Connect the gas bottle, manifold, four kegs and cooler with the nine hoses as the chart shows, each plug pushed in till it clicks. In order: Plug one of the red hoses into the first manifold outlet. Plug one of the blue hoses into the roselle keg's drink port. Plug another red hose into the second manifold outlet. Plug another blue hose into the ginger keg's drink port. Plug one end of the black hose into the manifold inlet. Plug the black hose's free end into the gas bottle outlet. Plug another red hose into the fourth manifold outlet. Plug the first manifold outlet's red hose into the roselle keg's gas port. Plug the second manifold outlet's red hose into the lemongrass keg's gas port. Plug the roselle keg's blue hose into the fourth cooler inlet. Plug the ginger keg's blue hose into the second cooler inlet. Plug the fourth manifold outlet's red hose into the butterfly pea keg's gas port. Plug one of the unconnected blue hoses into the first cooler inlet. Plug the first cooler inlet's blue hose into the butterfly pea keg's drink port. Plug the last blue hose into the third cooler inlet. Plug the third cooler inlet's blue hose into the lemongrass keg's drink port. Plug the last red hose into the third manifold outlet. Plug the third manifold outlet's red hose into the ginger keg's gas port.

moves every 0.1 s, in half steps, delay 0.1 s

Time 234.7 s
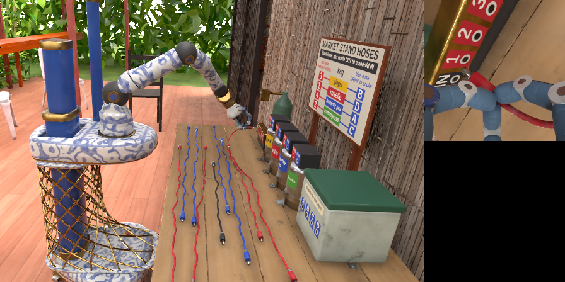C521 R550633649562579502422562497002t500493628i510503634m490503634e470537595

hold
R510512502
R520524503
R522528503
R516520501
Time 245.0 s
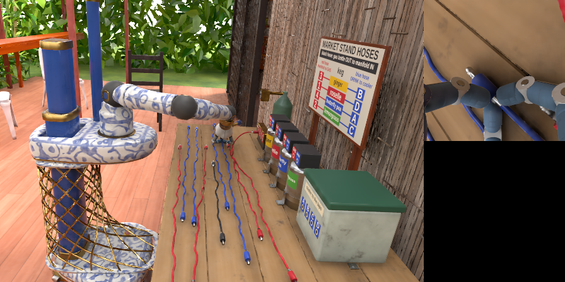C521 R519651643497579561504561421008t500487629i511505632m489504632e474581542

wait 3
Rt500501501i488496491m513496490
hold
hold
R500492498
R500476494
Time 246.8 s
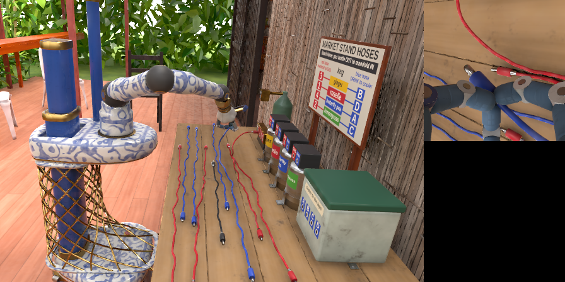C521 R526621612529579554463561430003t500492628i510503633m490502633e454553524

R527452389500560500500
R527452389500560500500
R526452387500562500500
R526450385500562500500
R528450385500558500500
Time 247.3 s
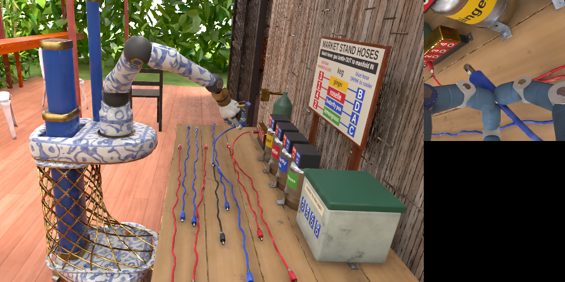C521 R533609581553579531431561461003t500492628i510503633m490502633e435531525

R534452387498556500500
R545460401498548500500
R552472422498540500500
R556498450498528500500
R555522480498516498500
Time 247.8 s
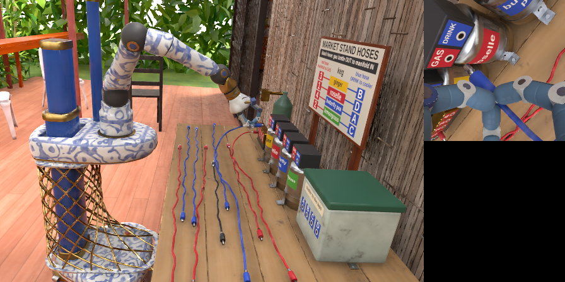C521 R545599555561579505421561494003t500492628i510503633m490502633e431521534

R546530497
R530524501
R516514501
R506506502
hold
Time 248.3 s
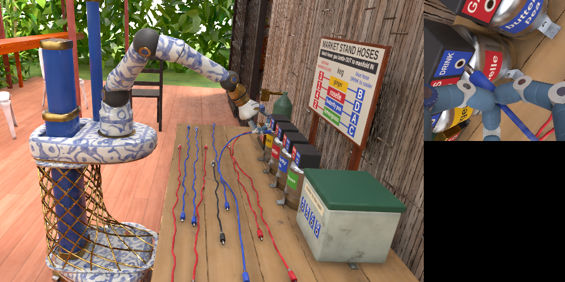C521 R553605553562579502421562497003t500492628i510503633m490502633e441525536

hold
R508506508
R516514513
R518516515
R516514513
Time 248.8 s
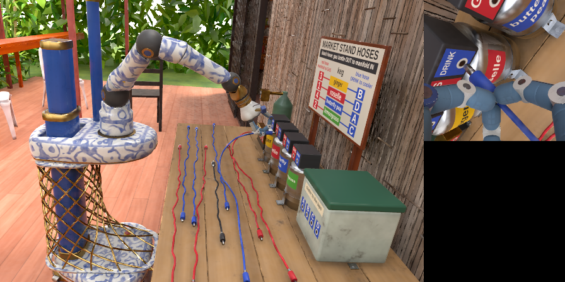C521 R555607555562579502421562497003t500492628i510503633m490502633e443526537

R512508510
R510508506
R506506506
R506504504
R506504502
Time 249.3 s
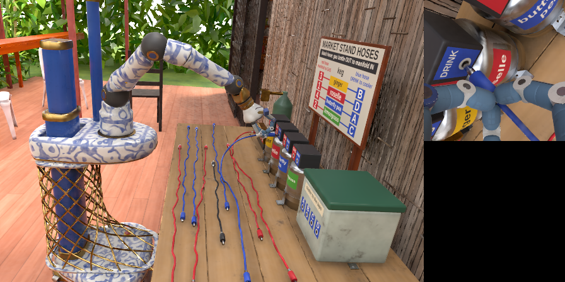C521 R559609557562579502421562497003t500492628i510503633m490502633e447528538

R506504502
R506498498
R506494496
R504496496
hold
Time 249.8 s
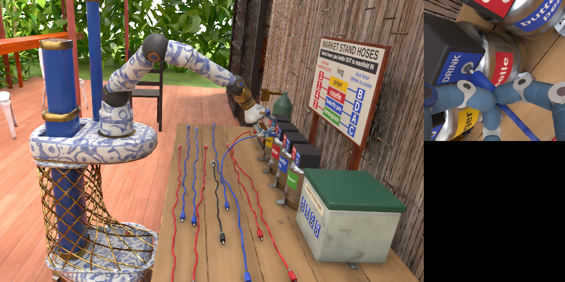C521 R560609557562579502421562497003t500492628i510503633m490503633e448529538

hold
R506498500
R510496498
R516496499
R520498499t500503500i486494490m514495490
R520500501
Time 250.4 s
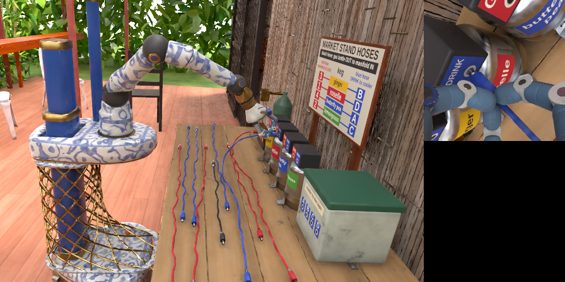C521 R561608557562579502421562497003t500493628i510503633m490503634e449530538

R520498501
R522500501m515493489
R522500499i485491489
R518502499
R518500501
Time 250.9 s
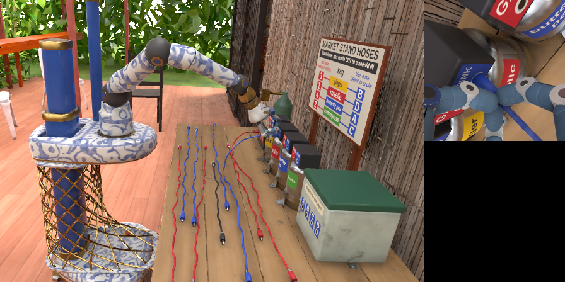C521 R563608557561579502421561497002t500495628i509506634m490505634e451532538

hold
hold
R508502500i486491490
R498502500t500496501i492494493m509495493
R494502500t500488503i503501497m498501497
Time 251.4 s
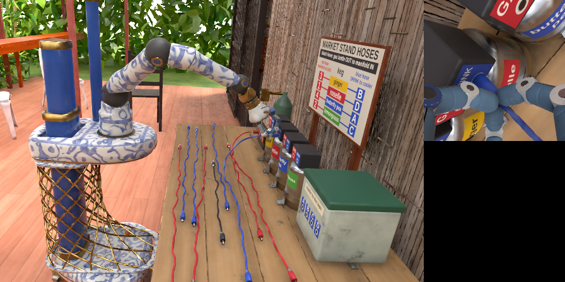C521 R563608557562579502421562497002t500494628i509506634m490505634e450531538

R494500500t500483506i510506499m490507499
R492498500t500483506i512508500m489509500
R492500500t500488503i510507501
R494498500t500496499i505503500m496503500
R494496500t500500499i501501500
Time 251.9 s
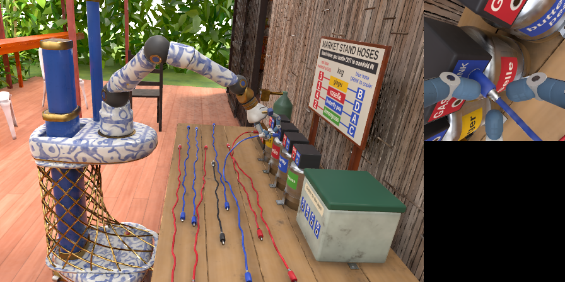C521 R562608557562579502422562497032t500475634i520512632m480512633e449530538

R492494500
R492488500t500501500
R490474500
R484462503
R470456515500494500500
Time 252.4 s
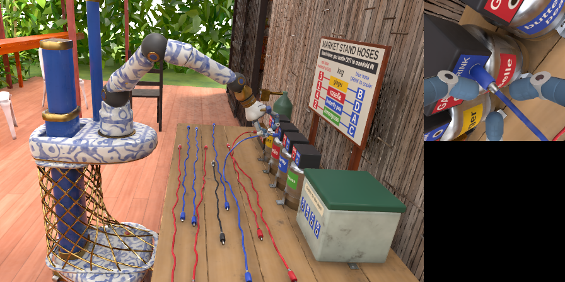C521 R560605557562579502421562497032t500476633i521512632m479512632e447528538

R457458531500488502500
R444476552500472502500
R436496566500458500500t500503500i498499500m502499500
R436512574500448500500t500502499i498499499m502499499
R444524578502442502500t500504498i494497497m506497497
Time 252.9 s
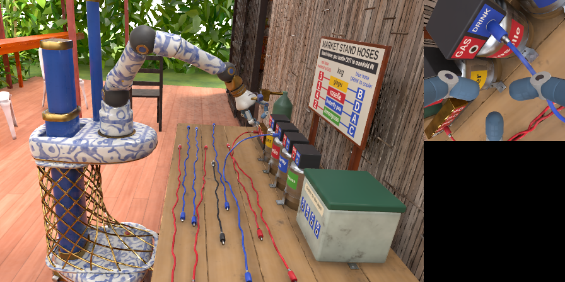C521 R546598569560579515424562479030t500477633i520512632m480512632e435524532

R458536577502440502500t500500499i499500500m500499500
R472546573502442500500t500502499i496498499m503498499
R484554573502440500500t500500501i501500502m499500502
R492558570502442502500t500501500i498498499m502499499
R492560570500442502500t500500501i502501501m499501501
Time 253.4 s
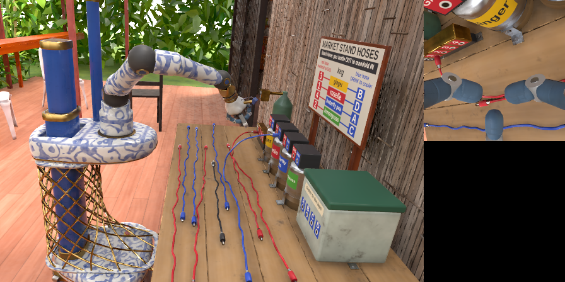C521 R537609590543579544445562443024t500479632i517510632m483510632e444546520

R488560570500442500500
R482562571500442500500
R476562569500444500500
R472564569500446500500
R472566563500450500500
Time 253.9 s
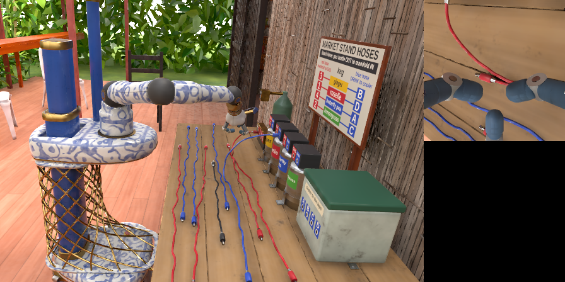C521 R532625609515579560481561423025t500479632i518510632m482511632e459568524

R478566551500460500500
R485560536500472500500
R493550520500484500500
R496542508
R498524500
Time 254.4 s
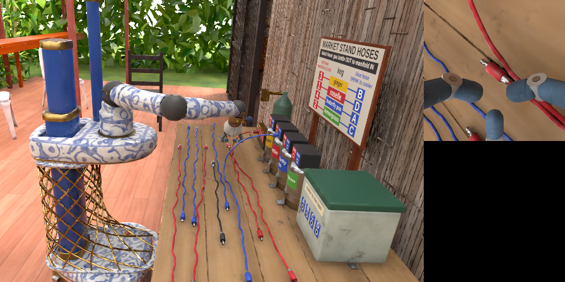C521 R527640619498579562502562421025t500479632i518511632m482511632e466579530

hold
hold
hold
R500498512500516500500t500499500
R501496526500530500500
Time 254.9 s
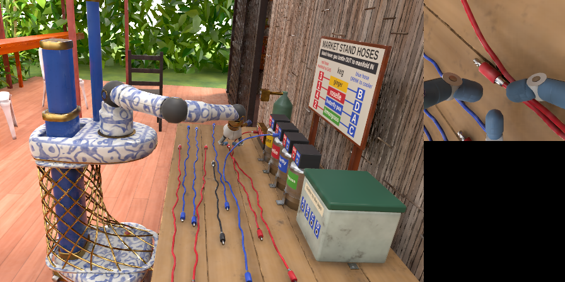C521 R527643620500579562499562421026t500479632i518511632m482511632e466579529

R499496528500536500500
R499496526500536500500
R499496526500536498500
R499496526500536498500
R499496524502536500500
